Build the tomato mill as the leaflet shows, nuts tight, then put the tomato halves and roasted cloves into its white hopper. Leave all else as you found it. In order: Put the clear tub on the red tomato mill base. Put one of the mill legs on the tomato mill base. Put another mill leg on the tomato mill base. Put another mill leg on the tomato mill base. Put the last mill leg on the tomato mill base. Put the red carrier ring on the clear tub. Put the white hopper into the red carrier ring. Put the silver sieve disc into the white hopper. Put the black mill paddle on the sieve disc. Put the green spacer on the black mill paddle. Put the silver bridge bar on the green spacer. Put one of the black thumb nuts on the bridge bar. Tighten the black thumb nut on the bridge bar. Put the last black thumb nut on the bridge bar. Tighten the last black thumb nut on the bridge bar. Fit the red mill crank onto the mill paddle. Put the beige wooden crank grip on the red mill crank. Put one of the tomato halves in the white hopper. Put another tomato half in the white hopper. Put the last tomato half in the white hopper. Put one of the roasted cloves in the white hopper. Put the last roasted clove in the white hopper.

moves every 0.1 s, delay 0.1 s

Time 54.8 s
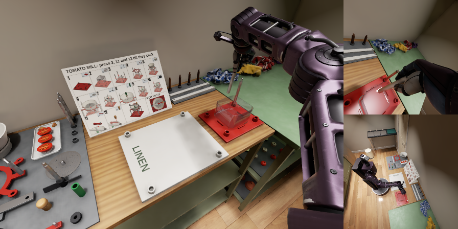C541 R557568398500600500559500581005t513531604i520550605m505548605r492536547l482535542e558532313 E486541

hold
hold
hold
hold
hold
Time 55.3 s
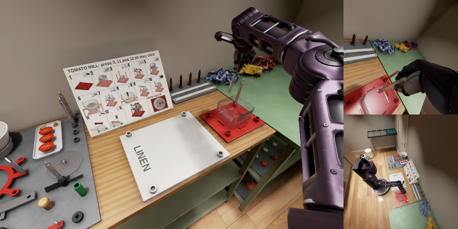C541 R558568398500600500559500581005t513531604i520550605m505548605r492536547l482535542e560532313 E486541

R502499498
R507499497500501500500
R513499495499502500500
R518499494499503500500
R526500492499504500500
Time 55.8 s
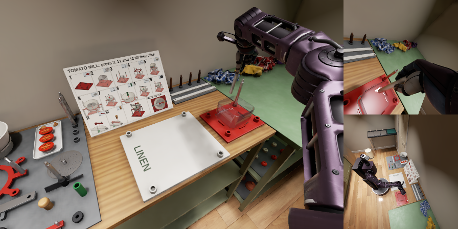C541 R562568397500600499561501579005t513531604i520550605m505548605r492536547l482535542e562532312 E486541

R534502490499505500500
R540505489498505500500
R543507488498505500500
R540508489498505499500
R536509489498505499500
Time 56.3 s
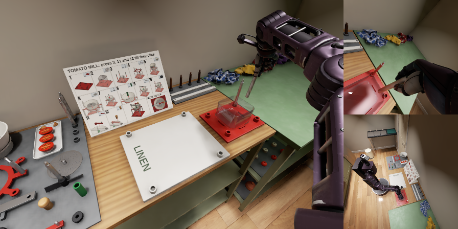C541 R580571393499600496567503574005t513531604i520550605m505548605r492536547l482535542e569535309 E486541

R529511491498505500500
R522514493499503500500
R514521495499502500500
R507527497e505510498
R502526498
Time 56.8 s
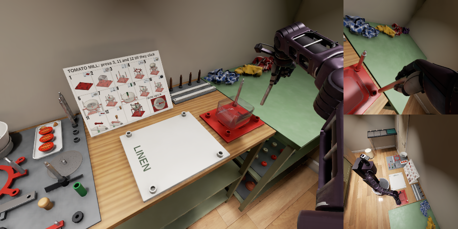C541 R595580389499600493572506569005t513531604i520550605m505548605r492536547l482535542e573540308 E486541

R500521498
R500515498
R499511498t499511496i499493498m500493497
R499508498
R499508499
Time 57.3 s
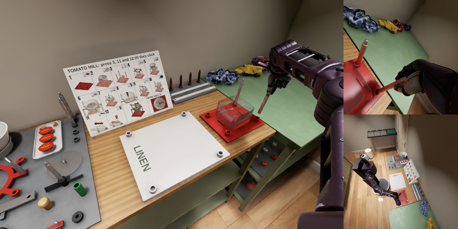C541 R595589389499600493572506569005t512531604i520550605m505548605r492536547l482535542e575543307 E486541

R499508499i499494498
R499508499
Rt500514495
R499501498i498493498m500492496
Rt501514495
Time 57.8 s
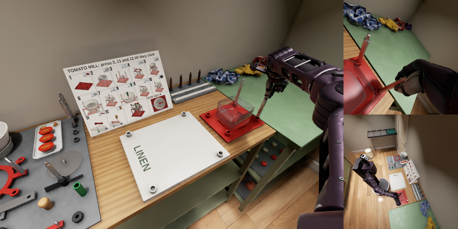C541 R595594389499600493572506569005t512531604i520550605m505548605r492536547l482535542e575545307 E486541

hold
hold
R499499498501500499500
hold
R499498497501500499500
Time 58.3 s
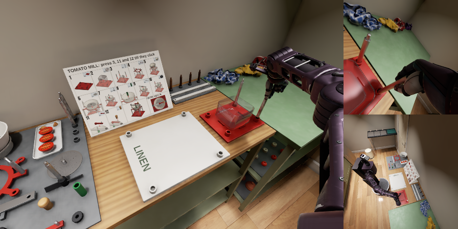C541 R595594389500600494572505569005t512531604i520550605m505548605r492536547l482535542e576545307 E486541

R498498497502500499500
R498499497502500499500
R498499497503500499500
R497499497503500498500
R498499497502500498500
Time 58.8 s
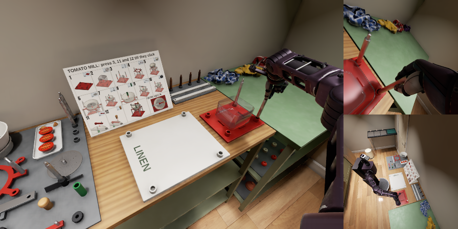C541 R595594388502600497572501569005t512531604i520550605m505548605r492536547l482535542e579545304 E486541

R498500497502500499500
R498500497502500499500
hold
R499499498501500499500
hold
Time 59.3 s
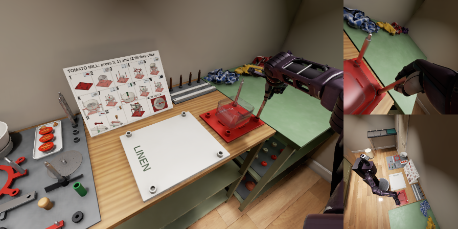C541 R594594388504600500572497569005t512531604i520550605m505548605r492536547l482535542e581544303 E486541

hold
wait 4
R500502499501500500500
R500505499t502514495i499492497
R499507499
R499507498
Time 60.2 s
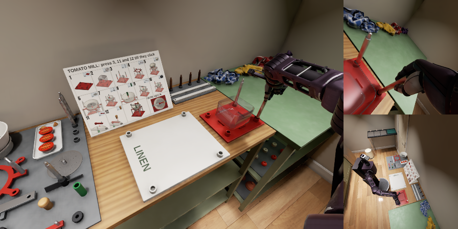C541 R595596388504600501572496569005t512531604i520550605m505548605r492536547l482535542e581545303 E486541

R499504498
hold
hold
hold
R499504499
R499509499
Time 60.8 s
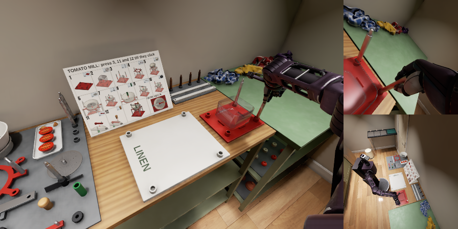C541 R595598388504600501572496569005t512531604i520549605m505548605r492536547l482535542e581546303 E486541

R499509499
R499507499
hold
hold
hold
